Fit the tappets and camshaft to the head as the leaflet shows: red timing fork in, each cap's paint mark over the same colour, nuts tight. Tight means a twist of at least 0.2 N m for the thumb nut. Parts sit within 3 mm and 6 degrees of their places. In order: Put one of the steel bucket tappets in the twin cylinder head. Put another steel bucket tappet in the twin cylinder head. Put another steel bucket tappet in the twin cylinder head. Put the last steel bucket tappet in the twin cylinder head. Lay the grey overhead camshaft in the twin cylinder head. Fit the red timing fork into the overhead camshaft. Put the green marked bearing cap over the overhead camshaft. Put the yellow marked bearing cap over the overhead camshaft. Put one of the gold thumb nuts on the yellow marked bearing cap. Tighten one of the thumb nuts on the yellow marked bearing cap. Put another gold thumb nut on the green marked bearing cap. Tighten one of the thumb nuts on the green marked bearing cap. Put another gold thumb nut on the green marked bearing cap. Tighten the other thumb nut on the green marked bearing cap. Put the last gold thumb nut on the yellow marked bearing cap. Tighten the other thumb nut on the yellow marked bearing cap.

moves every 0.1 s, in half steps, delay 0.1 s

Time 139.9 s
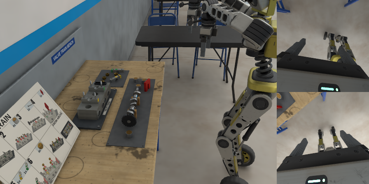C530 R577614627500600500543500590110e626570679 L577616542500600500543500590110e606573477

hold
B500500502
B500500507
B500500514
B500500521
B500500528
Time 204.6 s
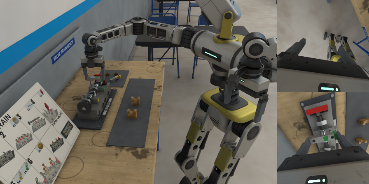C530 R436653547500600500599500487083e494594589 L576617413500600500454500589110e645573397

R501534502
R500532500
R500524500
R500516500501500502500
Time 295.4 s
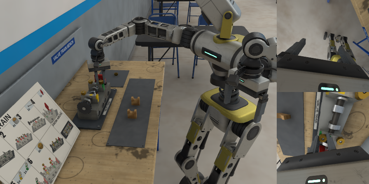C530 R443657546500600501402500482025e496595594 L576616413500600500454500589110e645573397

hold
hold
R500500500500544500500
R500500500500580500500e503492501
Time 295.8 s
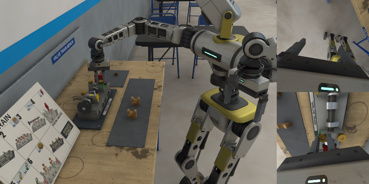C530 R443657546500600501400500495024e496595594 L576616413500600500454500589110e645573397

R500500500500564500500
hold
hold
hold
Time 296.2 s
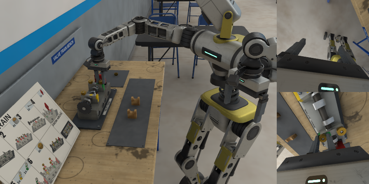C530 R443657546500600500405500532024e496594593 L576617413500600500454500589110e645573397

R500500500500502500512
hold
hold
hold
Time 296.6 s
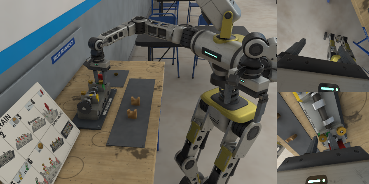C530 R443657546500600500406500533036e496594593 L576617413500600500454500589110e645573397

R501490502
R501472504500498500500
R503458518500486500500
R506452541500468500500
R509468572500448500500
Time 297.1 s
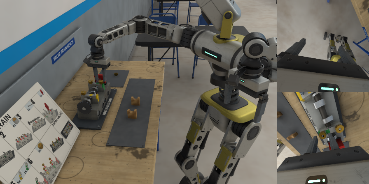C530 R443652548500600500404500529036e497593595 L576617413500600500454500589110e645573397

R514502600500426500500
R517528618500412500504
R519536624500408500500
R519536624502408499500
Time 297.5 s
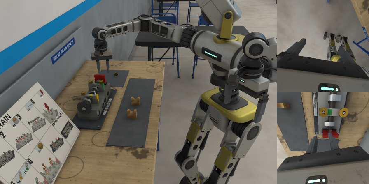C530 R446651567500600500402500480038e506596607 L576617413500600500454500589110e645573397

R518538622502406499500
R517538623500406500500
R517536624500406500500
R519536624500406500500
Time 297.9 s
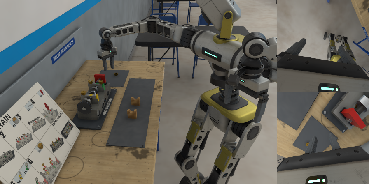C530 R450659593500600500436500423040e518601617 L576617413500600500454500589110e645573397

R519536624501406502500
R517540612501414502500
R513546592500430500500
R508550559502452499500
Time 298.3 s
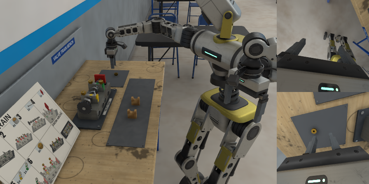C530 R453667619499600500497500400040e525603621 L576616413500600500454500589110e645573397

R502548527503476501500
R500536506
R500520500
R500510500500500500500
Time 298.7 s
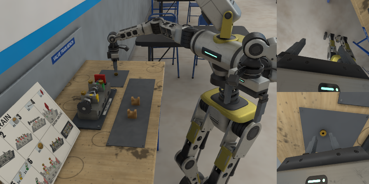C530 R454677627499600500519500402040e524604621 L576617413500600500454500589110e645573397

hold
hold
hold
R500506500
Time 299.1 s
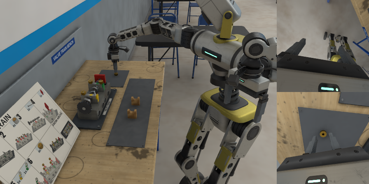C530 R454678627499600500519500402040e524604620 L576617413500600500454500589110e645573397

R500516500
R499526498499500498500
R499530498
R499528498
